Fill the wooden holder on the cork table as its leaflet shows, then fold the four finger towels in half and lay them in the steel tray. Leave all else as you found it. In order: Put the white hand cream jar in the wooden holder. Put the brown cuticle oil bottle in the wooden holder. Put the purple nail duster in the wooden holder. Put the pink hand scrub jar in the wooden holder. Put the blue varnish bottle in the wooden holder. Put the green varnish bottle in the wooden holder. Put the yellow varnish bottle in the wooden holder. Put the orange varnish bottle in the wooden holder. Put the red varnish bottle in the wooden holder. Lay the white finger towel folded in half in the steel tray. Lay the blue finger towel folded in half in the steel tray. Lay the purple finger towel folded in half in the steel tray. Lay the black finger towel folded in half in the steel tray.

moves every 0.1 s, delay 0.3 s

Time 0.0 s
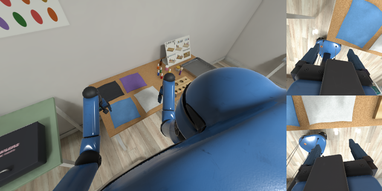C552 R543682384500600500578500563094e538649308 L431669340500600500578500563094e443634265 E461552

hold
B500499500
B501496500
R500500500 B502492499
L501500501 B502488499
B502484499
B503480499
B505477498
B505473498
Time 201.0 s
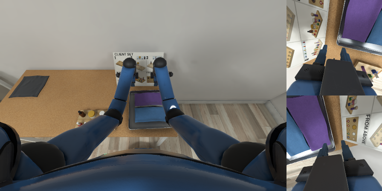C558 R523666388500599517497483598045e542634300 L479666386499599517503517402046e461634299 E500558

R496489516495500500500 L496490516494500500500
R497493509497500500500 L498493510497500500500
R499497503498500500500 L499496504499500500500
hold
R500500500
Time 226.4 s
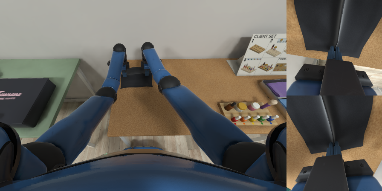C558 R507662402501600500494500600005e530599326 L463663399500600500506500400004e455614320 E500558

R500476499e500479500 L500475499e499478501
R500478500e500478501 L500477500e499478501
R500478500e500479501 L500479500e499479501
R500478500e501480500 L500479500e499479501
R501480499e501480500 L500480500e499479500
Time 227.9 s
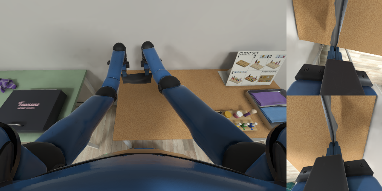C558 R507661402501600500494500600005e530599326 L463662399500600500506500400004e455613320 E500558

hold
hold
hold
hold
hold
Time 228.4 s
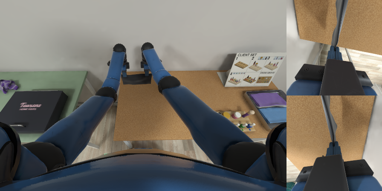C558 R507662402501600500494500600005e530599326 L463663399500600500506500400004e455614320 E500558

hold
hold
hold
hold
hold
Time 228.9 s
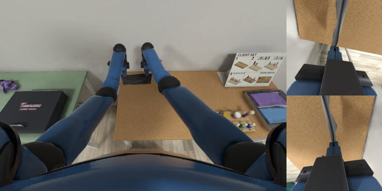C558 R507662402501600500494500600005e530599326 L463663399500600500506500400004e455614320 E500558

R500499500
hold
R502499498501500500500 L501499497
R504499494502500500500 L504499494502500500500
R507500489504500500500 L507500489504500500500
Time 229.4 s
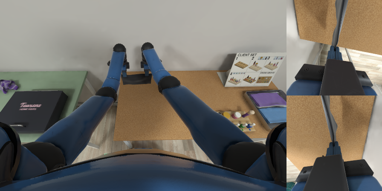C558 R507662402501600500494500600005e530599326 L463663399500600500506500400004e455613320 E500558

R510500484505500501500 L510500485506500500500
R513500480506500501500 L512499481507500500500
R515500478508501500500 L513499478508501500500
R515500476509501500500 L514499477508501501500
R515500476508500500500 L514499477508500501500
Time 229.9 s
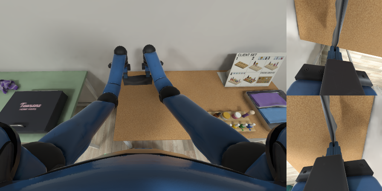C558 R510662397499600507494493600005e534618315 L467663394500600507506507400004e457624311 E500558

R515500477508500500500 L515500477508500500500
R515500477508500500500 L515500478508500500500
R515500477508500500500 L515500478509500500500
R515500477509501500500 L514499477509501501500
R515500477509501500500 L514499477508501501500
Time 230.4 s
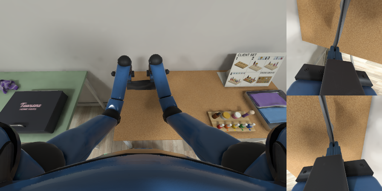C558 R518662386499598521495479598005e539633301 L474663383499598521505521402004e459635298 E500558

R515500477508500500500 L515499477508500500500
R515500477508500500500 L515499478509500500500
R515500477509501501500 L514499478509501501500
R513499480508501501500 L513499480508501500500
R511499483506500500500 L511499483506500500500
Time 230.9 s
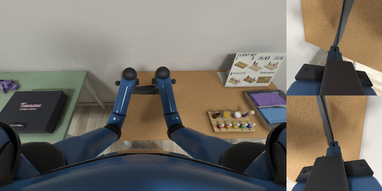C558 R526662373498593537495463593005e545645283 L482662371499593536505536407004e460644282 E500558

R508500487505500500500 L508500488504500500500
R505500492 L505500493503500500500
R502500497502500500500 L502500497
hold
R500500500 L500500500
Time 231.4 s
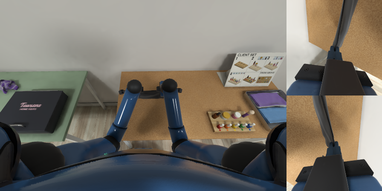C558 R533662363498587549497451587005e550651267 L489662361499588548504548412004e459649270 E500558

hold
hold
L500499499501500500500
hold
R500499500
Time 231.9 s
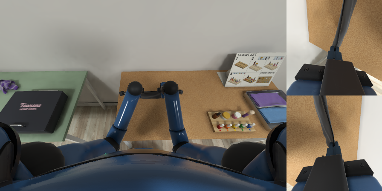C558 R533662362497587550497450587005e551651265 L490662360499587549504549413004e459649268 E500558

hold
hold
hold
hold
hold
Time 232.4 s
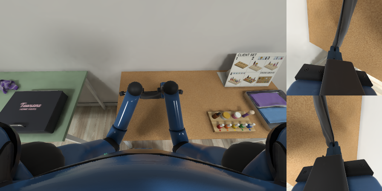C558 R533662362497587550497450587005e551651265 L490662360499587550504550413004e458649268 E500558

hold
hold
hold
hold
hold
